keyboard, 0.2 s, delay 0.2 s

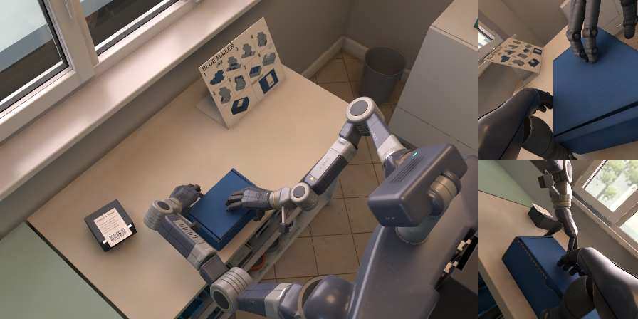R 21 1382 731, -34 94 8, -91 -35 22, 80, tips 15 1 124, 21 96 125, 4 96 125, -13 93 122, -28 94 107. L -150 1409 763, 1 99 17, -49 15 -86, 95, tips 15 8 124, 21 -102 125, 4 -102 126, -13 -103 122, -28 -102 104. Base. Camera 1458, 0 83 56, 100 -1 0

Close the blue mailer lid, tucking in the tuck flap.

R> r10 w1 x6 middle 0 -1 -1 L> a11 r5 s7 x1 index 0 -1 -1
